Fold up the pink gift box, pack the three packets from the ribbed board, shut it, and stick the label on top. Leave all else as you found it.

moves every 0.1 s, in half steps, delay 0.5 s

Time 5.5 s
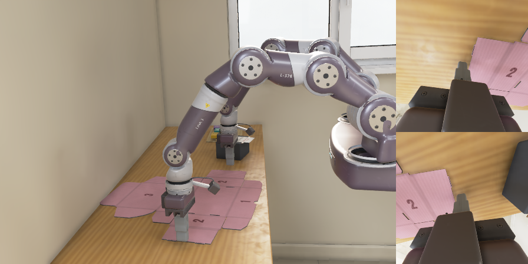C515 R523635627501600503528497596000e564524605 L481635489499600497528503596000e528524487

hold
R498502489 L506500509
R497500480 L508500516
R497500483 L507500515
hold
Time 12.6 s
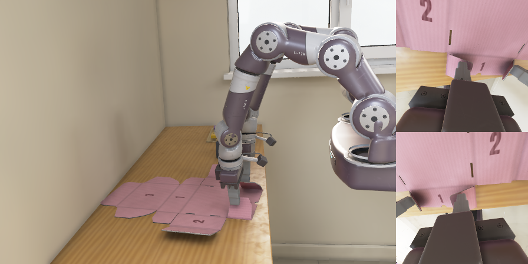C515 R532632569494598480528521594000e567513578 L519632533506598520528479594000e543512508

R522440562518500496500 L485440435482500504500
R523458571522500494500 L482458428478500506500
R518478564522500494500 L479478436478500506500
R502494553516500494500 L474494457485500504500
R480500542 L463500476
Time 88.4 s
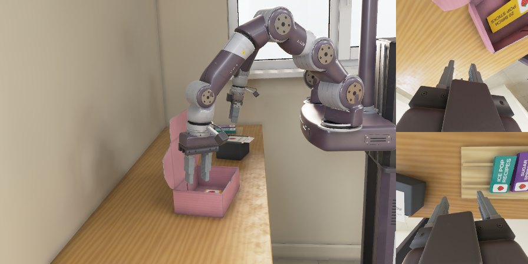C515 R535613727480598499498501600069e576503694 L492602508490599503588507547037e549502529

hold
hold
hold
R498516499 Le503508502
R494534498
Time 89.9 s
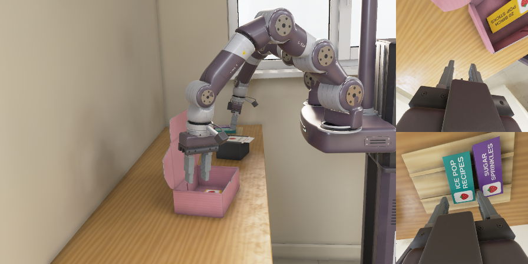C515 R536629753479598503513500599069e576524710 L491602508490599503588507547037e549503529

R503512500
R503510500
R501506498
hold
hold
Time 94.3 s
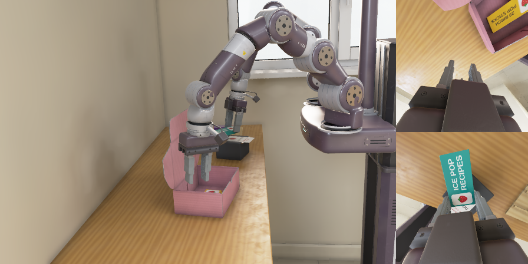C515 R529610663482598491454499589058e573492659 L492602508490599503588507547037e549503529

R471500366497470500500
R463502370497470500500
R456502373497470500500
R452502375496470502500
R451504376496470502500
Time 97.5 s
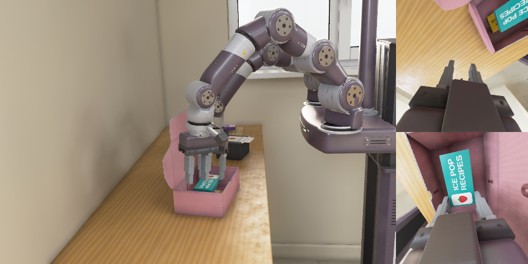C515 R504625564494598480405500531058e555526607 L491602508490599503588507547037e549503530

R502498501
R502496501
R502484501
R503464502
R503436502
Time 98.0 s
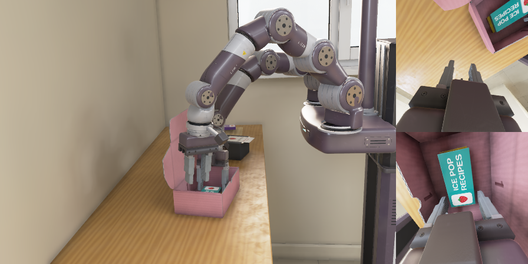C515 R504633564494598480405500531072e553533606 L491602508490599503588507547037e549503530

R505414506
R513414527500504500500
R522430552503510500500
R534460586504518498500
R546482614504524498500
R555494630505526496500e519434556 Le498504499
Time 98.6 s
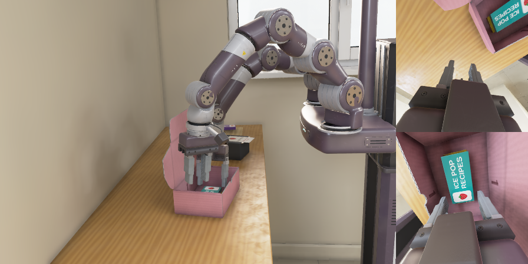C515 R504627563494598480405500531072e554528607 L491602508490599503588507547037e549503530

R555498633505528496497
R555500633505528496497
R555498633505528496500
R547498634505526496500
R534500638503526500500
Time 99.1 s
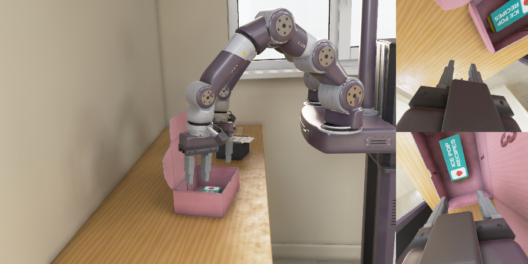C515 R509613576492598482408500540072e561509616 L491602508490599503588507547037e549503530

R520502640502526501500
R514502643500524503500
R511502643499524504500
R511502643499524504500
R511502643501526506500
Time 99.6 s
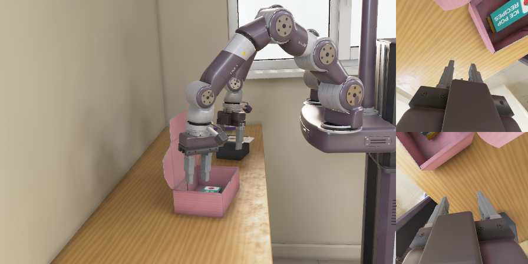C515 R522611610490599487421500561069e566496633 L491602508490599503588507547037e549503529

R511500643501526506500
R511502643499524504500
R511502643499524504500
R511502643501526506500
R511500643501526506500
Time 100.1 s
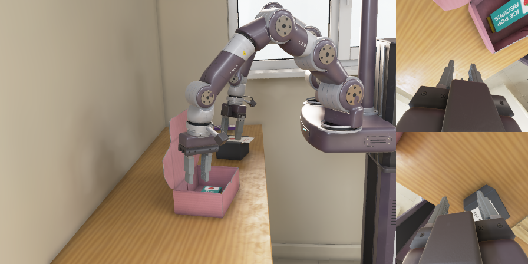C515 R526612649484598489438499578069e570494653 L491602508490599503588507547037e549503529

R511500643499524504500
R511500643500524503500
R511502643500524503500
R511500643501526506500
R511500643501526506500
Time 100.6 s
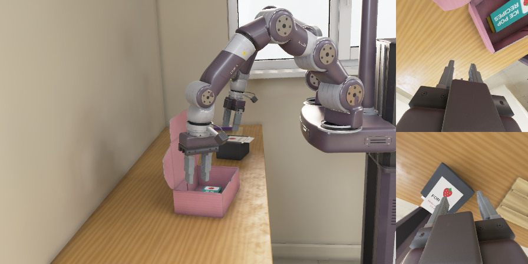C515 R528612685477597491457498590069e574497672 L491602508490599503588507547037e549503529

R511500643501524506500
R511500643499524504500
R510500640498526506500
R511508636501524506500
R514520625501520506500
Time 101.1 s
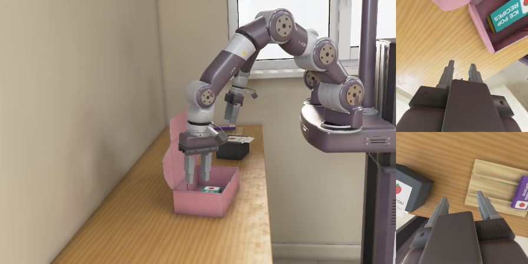C515 R530612721472596494477499597069e578504691 L491602508490599503588507547037e549503529

R514530594500514503500
R514536559
R509524529
hold
hold
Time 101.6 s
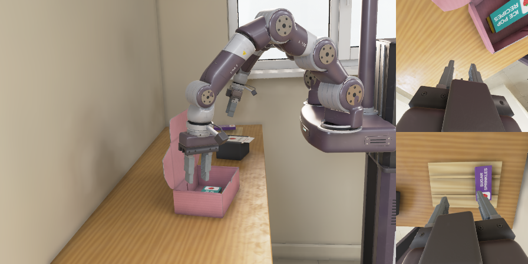C515 R532613757467594499498500600069e581519709 L492602508490599503588507547037e549503529

R501498498
R498502499
R486518500501502496500
R474534501500502490500
R476546500500502490500
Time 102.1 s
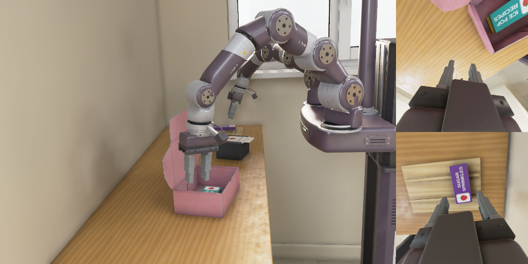C515 R534620772466594501504501600069e582533716 L492601508490599503588507547037e549503529

R484550498500502493500
R493544500
R500534500
R501516498
R501504498
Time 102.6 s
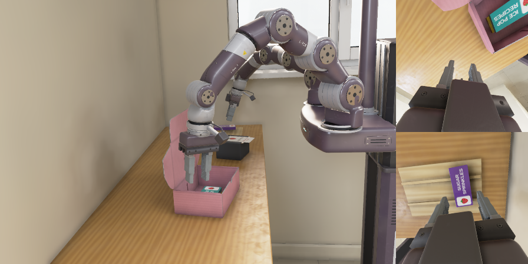C515 R532623772469595501505500600069e579538717 L492602508490599503588507547037e549503529

hold
R501498498500500500497
hold
R503496500500500500497
hold
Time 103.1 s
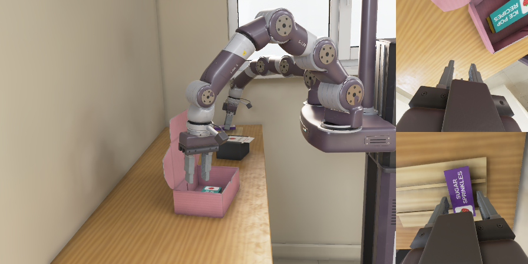C515 R529634772472596501505501600069e577548717 L492601508490599503588507547037e549503529

R502498497502500501497
R502498497
R501496498500500500497
hold
R501498498500500500497
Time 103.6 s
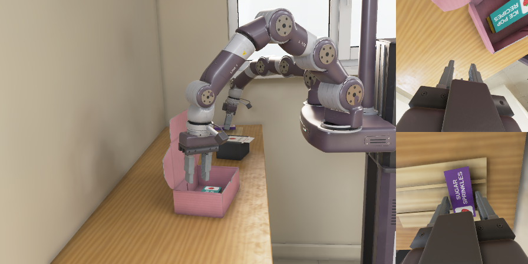C515 R529634772473596501505500600063e577548717 L492602508490599503588507547037e549503529

hold
R501498498500500500497
hold
R501498498500500500497
hold
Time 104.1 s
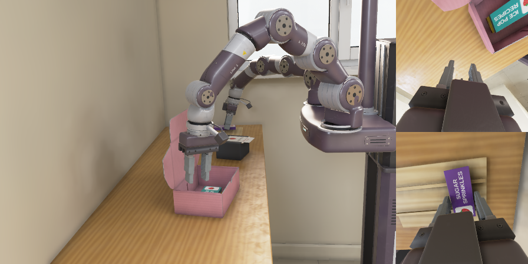C515 R529634772472596501505500600057e577548717 L492602508490599503588507547037e549503529

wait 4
R502498497
hold
hold
R502498497
hold
R502494497
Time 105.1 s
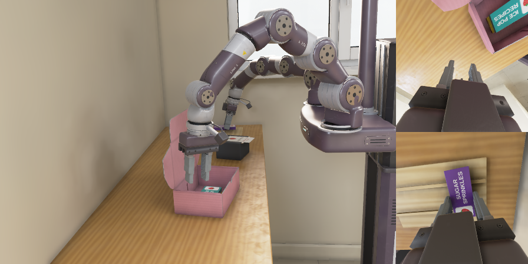C515 R529634772472596501505500600051e577548717 L492602508490599503588507547037e549503529

R501478498
R501458498
R502432497
R503414495
R504416478500496500500
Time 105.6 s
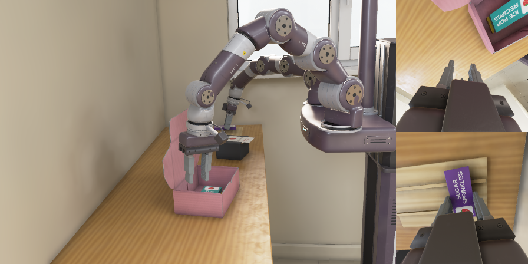C515 R529634772473596501505500600051e577548717 L492602508490599503588507547037e549503529

R501432454500492500500
R497458414500484500500
R497482377500478500500
R496494357500476500500e493412438 Le498504499
R499496354498476499500
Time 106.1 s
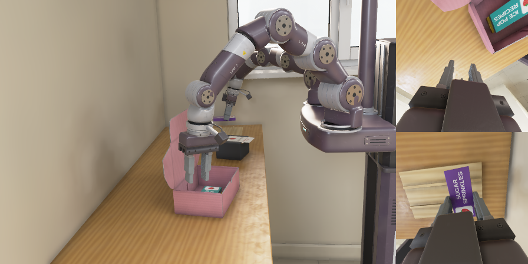C515 R529622772472596502506500600051e577538716 L492602508490599503588507547037e549503529

R499498354497476500500
R499500354497476500500
R496498354497474500500
R496498354498474499500
R499498354498474499500
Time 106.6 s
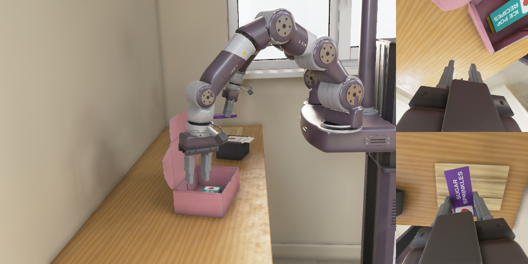C515 R528612744472596498489499599051e577515704 L492602508490599503588507547037e549503529

R499498354497474500500
R498498356497476500500
R498498356497476500500
R499498354497474500500
R499498354497474500500
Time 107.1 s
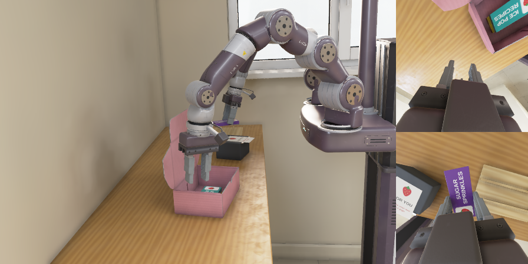C515 R527612707474596492468499595051e575502686 L492602508490599503588507547037e549503530

R498498356497476500500e487490429 Le498504499
R498498356497476500500
R498498356497474500500
R499496354497474500500
R498496356497476500500
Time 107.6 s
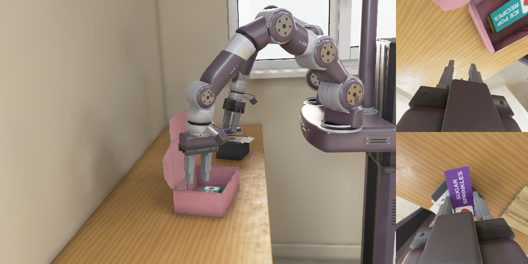C515 R526612670476596487448499586051e574496667 L492602508490599503588507547037e549503530

R494496358497476500500
R481498358497474500500
R467498361497474500500
R457500364498474499500
R452500367498474499500
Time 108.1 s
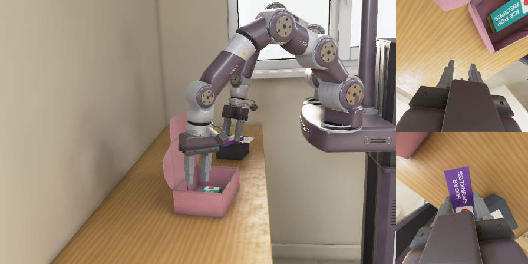C515 R526612633480596482431499572051e571494648 L492602508490599503588507547037e550503530

R449502368497476500500
R449502368496476502500
R449502368498474503500
R452502372499476502500
R460500395497480500500
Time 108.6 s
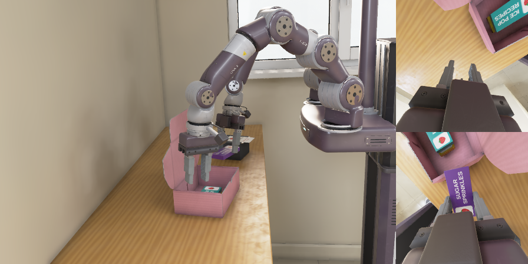C515 R518612597485597478416500555051e565498628 L491602508490599503588507547037e550503530

R471500423497486500500
R485500460
R495498487498498503500
R501496498
hold
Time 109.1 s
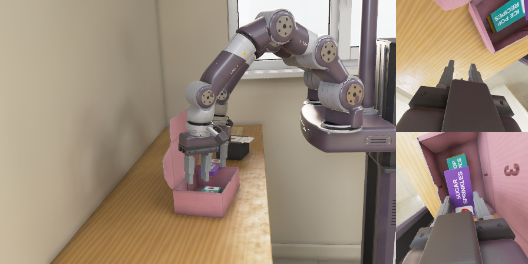C515 R505614564491597476407500536051e558514611 L492602508490599503588507547037e550503530

R502502501
R500520503
R499542504
R499560504
R502568504
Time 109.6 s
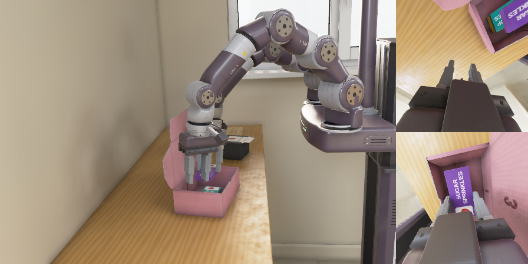C515 R502614556491596474405500531051e556522606 L492602508490599503588507547037e550503530

R503552502
R502528501500500500515
R502508501
hold
R503498502
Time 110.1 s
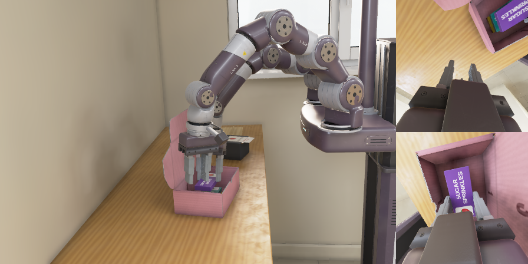C515 R501624556491596474405500531051e554528605 L491602508490599503588507547037e550503530

R503496502
R503484502
R503466502
R502438504506500499500
R506420512510500497497
R516424539511500498500
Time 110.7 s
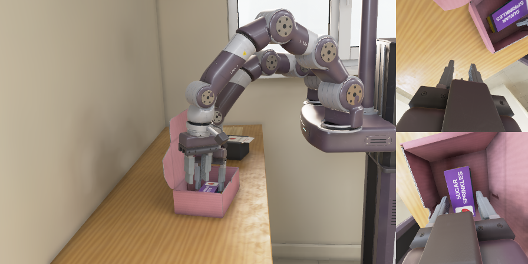C515 R501630556491596474405500531066e553533604 L492602508490599503588507547037e550503530

R529444573513498499497
R539464604513498499500
R544476625511498498497
R548482633510498500500
R548484633512498501497
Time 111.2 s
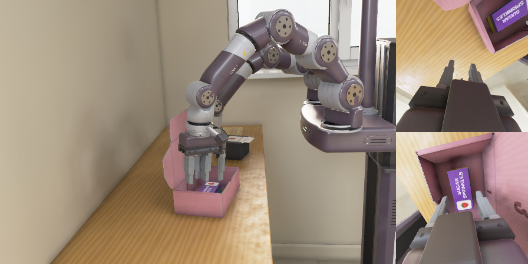C515 R501621557492597476405499531065e555526605 L491602508490599503588507547037e550503530

R543484632512498501500
R534486635510496500497
R519488639510496500500
R503488640510494500497
R490488641508494499500
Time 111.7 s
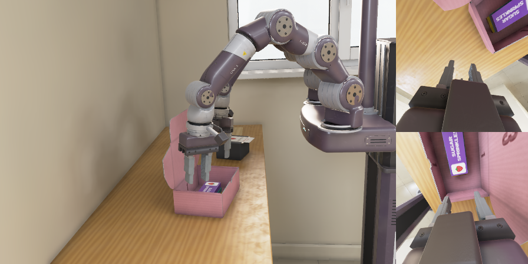C515 R511609583492599486405496530057e561506618 L492602508490599503588507547037e550503530

R488490641508494499497
R490490641510494500500
R490488641509494501497
R490488641509494501500
R488490637510494500500
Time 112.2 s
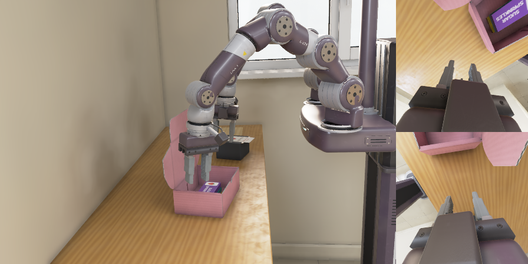C515 R517606614491599492404493527048e566495634 L492602508490599503588507547037e550503530

R491492612507494500500
R495494583506496499500
R497494545504498501500
R500496517503500500497
R503498502502500501500
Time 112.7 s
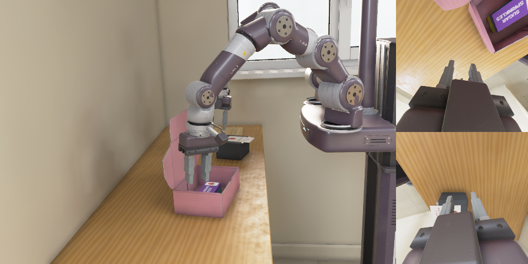C515 R514603649491600497402492520042e566494652 L492602508490599503588507547037e550503530

hold
hold
hold
hold
hold
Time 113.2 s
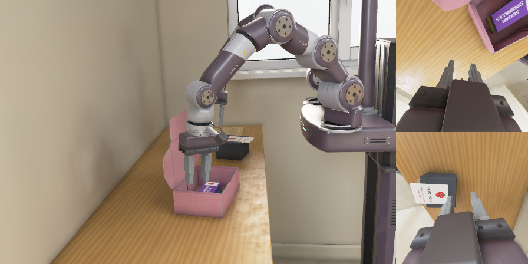C515 R511602670491600501402491516041e566495659 L492602508490599503588507547037e550503530

R500498503
hold
hold
R503500502
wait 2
B499506498
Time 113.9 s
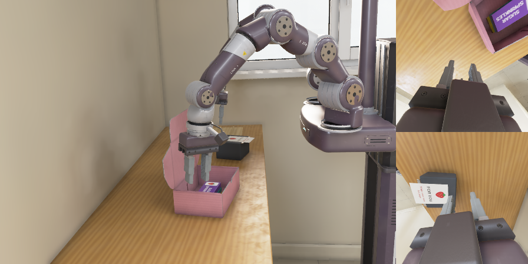C515 R511602671491600501402491516039e566495659 L492602508490599503588507547037e550503530

B498516495
B497528490
B496539487
B495548484
B494556482
B493562479
B493566477
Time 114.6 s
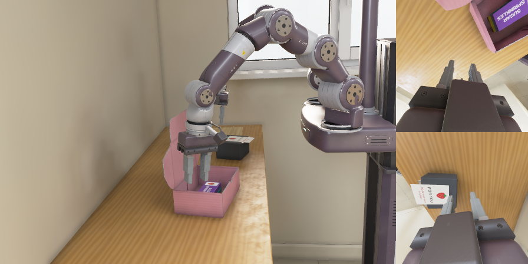C515 R512602670491600501402491517039e566495657 L491601507490599503588508547037e549503527

B493568477
B493568478
B493566478
R502498501 B494561479
B495554482
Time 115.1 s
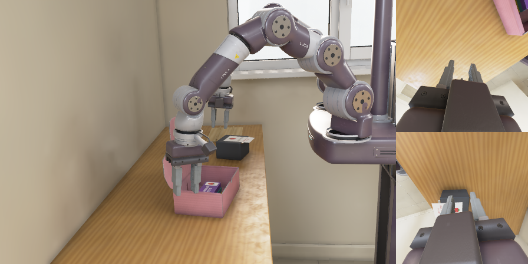C515 R516602647491600502403491523039e568495635 L484602486490599504591507541037e544503506

B495546485
B496536488
B497526491
B498514495
hold
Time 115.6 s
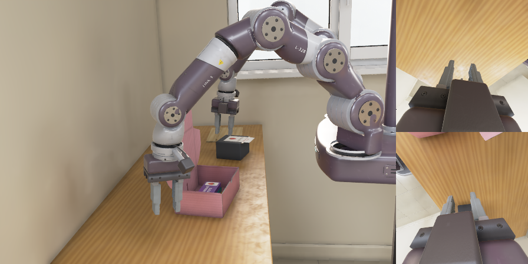C515 R518602621491600503405491531039e570495604 L473602463491599505594507533037e535503478

hold
hold
hold
hold
hold
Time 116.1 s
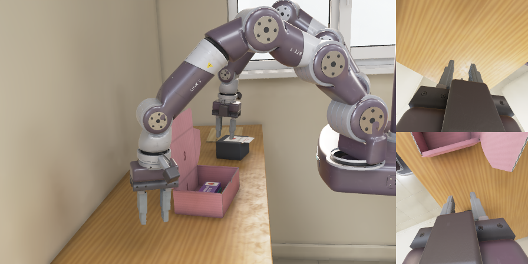C515 R518602610491600503406491534039e569495589 L468602454491599505595507530037e530503465

hold
hold
R496498502 L503496524500506500500
R487496501 L501496550500514500500
R477494501497498500500 L501494582500524500500
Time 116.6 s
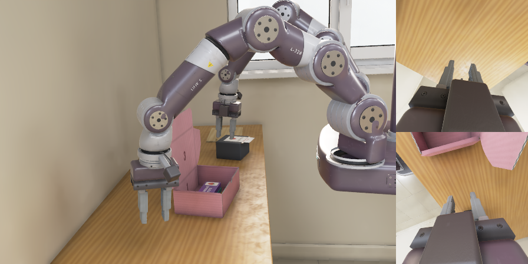C515 R518602610491600503406491534039e570495589 L468602454491599505595507530037e529503465

R469494502 L500492606497530500500
R466494503497496500500 L500492620497532500500
R464494502497496500497 L500492623500534500500
R464494502497498500500 L502492622500534500500
R466492500497498500500 L500492620500534500500
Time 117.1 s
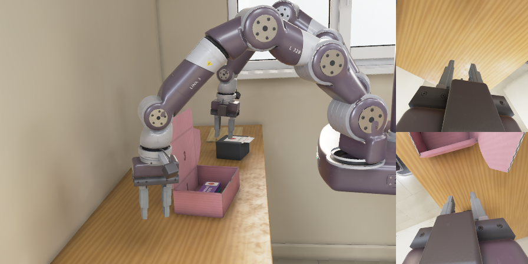C515 R516601610491600503406491534039e569495589 L468601461491599506597507524037e529503467

R466492500497498500500 L500492620500534500500
R466494500497498500500 L501492616501534498500
R473494500497498500500 L500494593501528498500
R482494502 L499494566500520500500
R493496500 L501496533
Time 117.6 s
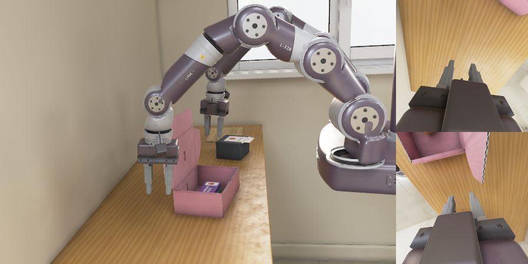C515 R507600611492600500406492532036e564500590 L468600492493600506600508494037e529501482

R498498499499500502500 L503498510
R502498497 L503498500
hold
R501498496 L502498504
R495498479 L506500519
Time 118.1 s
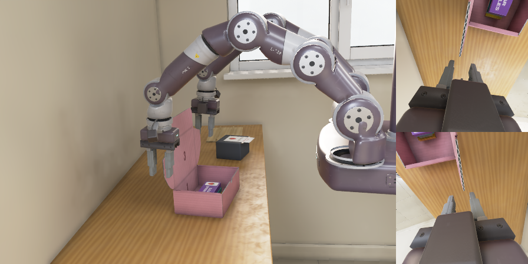C515 R499599611492600497405493530036e560504591 L468599516495600506595507470037e529504495

R489498460 L512500535
R486498451 L514498542502502501500
R488498452500500500483 L514498542502502501482
R493498468500500503500 L510498527
R499498487500500503487 L506498509502500501481
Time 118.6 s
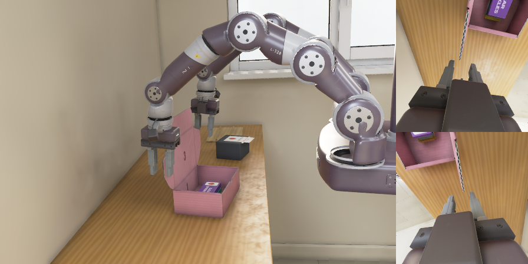C515 R499599610492600497405493530036e559504591 L468599517495600507595507470037e529505496

R504498498500500503500 L506498499500500503500
R506498499500502503497 L504498498500498503497
R510498497499510502500 L508500499502488501500
R512498494498524503500 L514500498504476501500
R518500488497540505500 L524502497504460501500
